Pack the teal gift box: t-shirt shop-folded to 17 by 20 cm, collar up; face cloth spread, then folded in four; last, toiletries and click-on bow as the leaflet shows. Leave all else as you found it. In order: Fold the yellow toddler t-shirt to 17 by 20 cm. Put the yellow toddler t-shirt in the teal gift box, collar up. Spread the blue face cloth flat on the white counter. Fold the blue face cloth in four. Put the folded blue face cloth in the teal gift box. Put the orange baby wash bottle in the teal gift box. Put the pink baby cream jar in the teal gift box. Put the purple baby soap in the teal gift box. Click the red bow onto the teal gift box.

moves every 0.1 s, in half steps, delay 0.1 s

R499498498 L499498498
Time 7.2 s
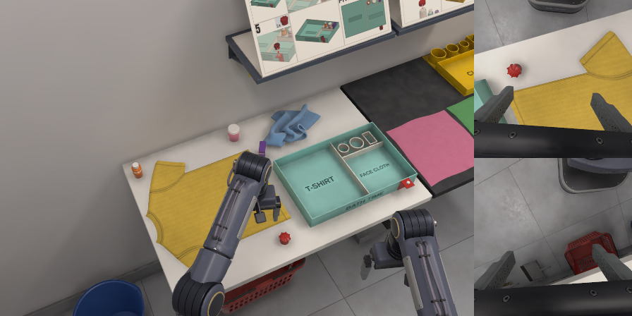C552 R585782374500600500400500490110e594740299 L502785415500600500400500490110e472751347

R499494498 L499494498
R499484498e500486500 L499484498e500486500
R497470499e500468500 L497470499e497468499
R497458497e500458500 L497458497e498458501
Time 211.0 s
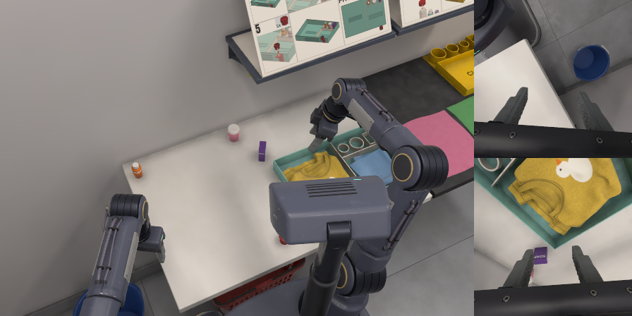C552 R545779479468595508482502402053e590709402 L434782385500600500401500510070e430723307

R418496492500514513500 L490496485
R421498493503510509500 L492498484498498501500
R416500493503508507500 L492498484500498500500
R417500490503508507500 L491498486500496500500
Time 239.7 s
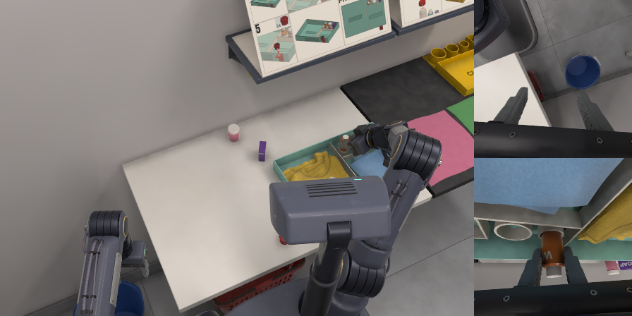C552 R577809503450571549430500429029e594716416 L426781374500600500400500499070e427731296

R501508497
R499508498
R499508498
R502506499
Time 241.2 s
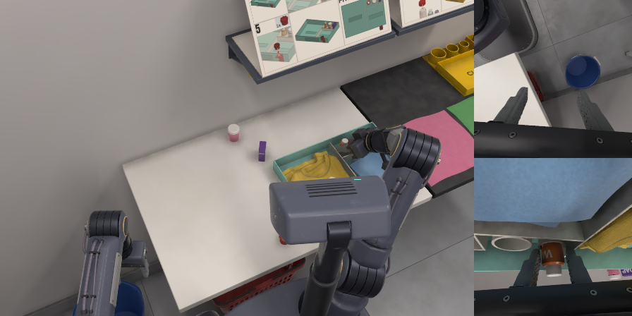C552 R577813503450571549430500429036e594717418 L426781374500600500400500499070e427731296

R503496497
R509484490
R515470484
R518462480
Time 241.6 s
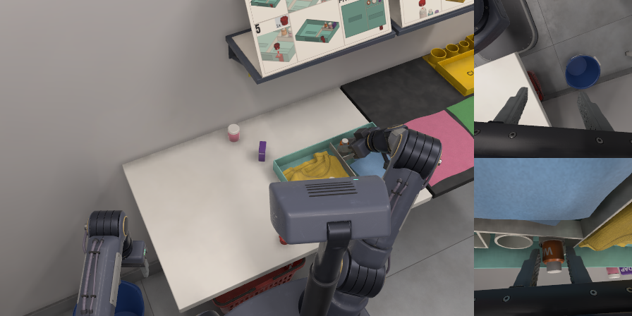C552 R579811502450571549430500429036e594717417 L426781374500600500400500499070e427731296

R519462478
R519462478
R518466480
R511480489
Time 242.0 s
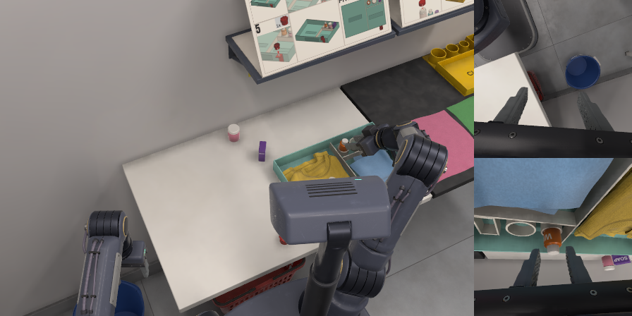C552 R583802497450571550430500429036e594713410 L426781374500600500400500499070e427731296

hold
hold
hold
R481486494499504498506
R458474490497508497510
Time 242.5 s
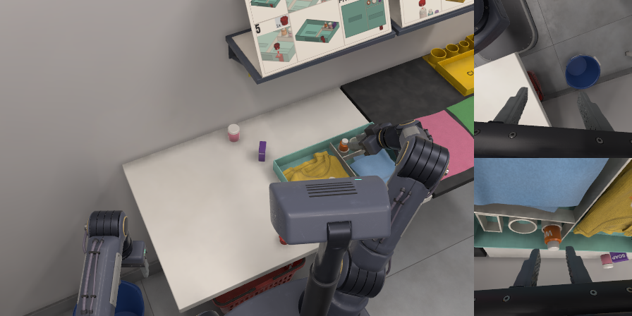C552 R584801497450571549430500429036e595712408 L426781374500600500400500499070e427731296

R447472490496508495500
R446478492493508494515
R442482492493510494500
R437488491494510496500
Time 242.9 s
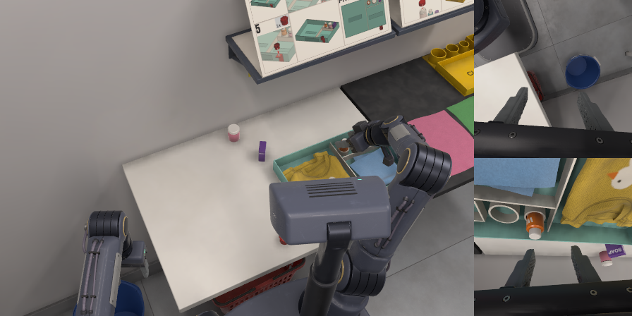C552 R573796495455574550426500433051e593709401 L426781374500600500400500499070e427731296

R431494493494510496500
R425500494494512496504
R421502493494514496500
R414502492492514496503
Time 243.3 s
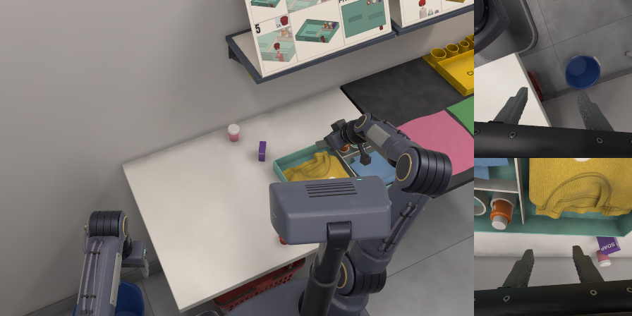C552 R558795494463578550420500440055e591708399 L426781374500600500400500499070e427731296

R408502494493512498500
R405502497495512498500
R404504500492514496500e435496526
R404506501492514496505
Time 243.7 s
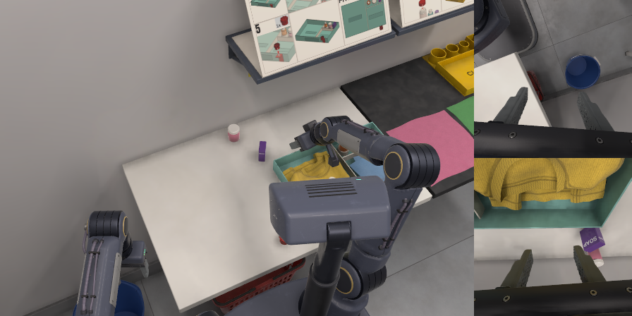C552 R538796493469582549415500447058e585708403 L426781374500600500400500499070e427731296

R410504504494514496500
R417504507495514498500
R422504514495514498500
R434506518494512496500
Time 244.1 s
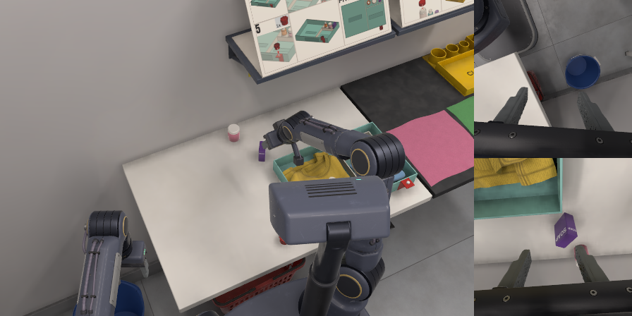C552 R518797494477585548410500457063e567708409 L426781374500600500400500499070e427731296

R442506522493508498500
R447506528494506500503
R448506532496506500500
R449508534495506498500
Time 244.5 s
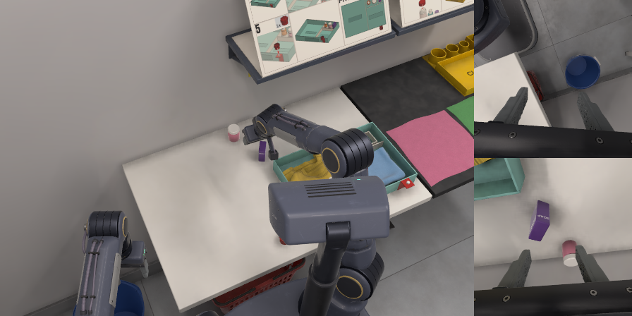C552 R504799499482588545407500463063e553712415 L426781374500600500400500499070e427731296

R453508539495506498500
R456508542496506500500
R459510545496506500500
R465510545496504500500
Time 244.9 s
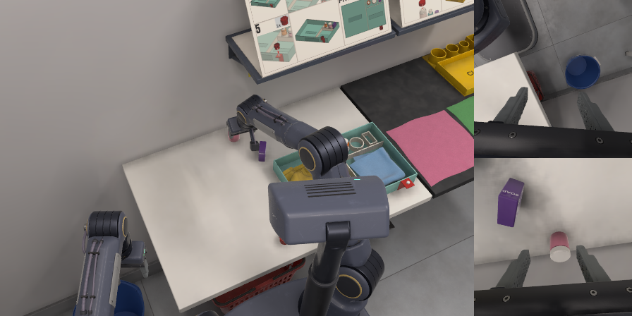C552 R493801508486590542405500468066e542720422 L426781374500600500400500499070e427731296

R481506529497502499500
hold
hold
hold
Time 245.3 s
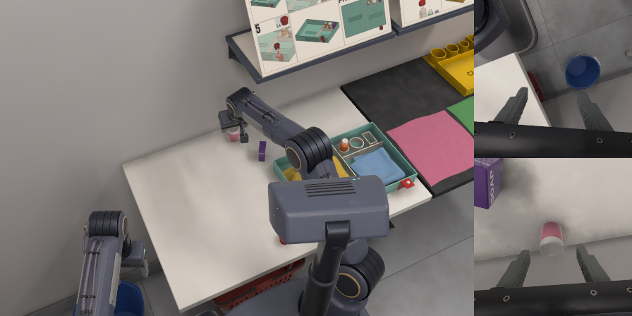C552 R488802514488591540405500470066e536727428 L426781374500600500400500499070e427731296

hold
hold
R504498500
R504496500
hold
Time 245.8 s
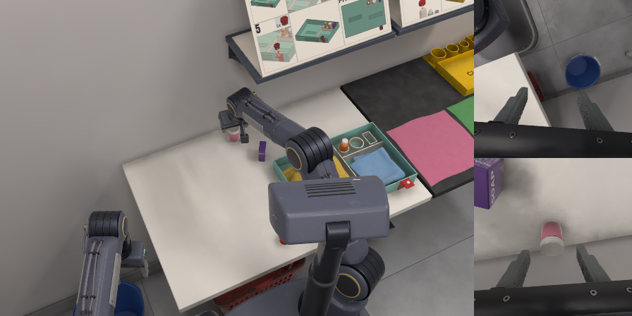C552 R488802514488591540405500470066e537726428 L426781374500600500400500499070e427731296

R502498499
hold
hold
R501512504500500500497
R499524509
